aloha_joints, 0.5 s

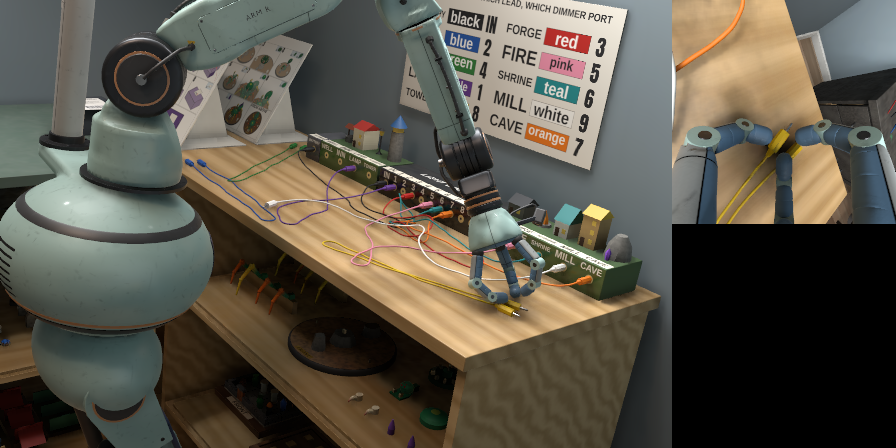R joints 26 48 98 104 -25 1, 489 -371 19, 12 -56 -82, -75 -60 29, 27, tips 0 -22 133, 18 11 133, -18 11 133. Torso joints 311. Base. Camera -437 -1158 539, 54 77 -34, 84 -54 11
[0.452, 0.838, 1.710, 1.813, -0.445, 0.016, 0.19, 0.000, -0.022, 0.133, 0.018, 0.011, 0.133, -0.018, 0.011, 0.133, 0.311, 0.000, 0.000, 0.000]

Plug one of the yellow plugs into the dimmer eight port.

[0.459, 0.851, 1.715, 1.607, -0.347, 0.056, 0.19, 0.000, -0.022, 0.133, 0.018, 0.010, 0.133, -0.018, 0.011, 0.133, 0.311, 0.000, 0.000, 0.000]
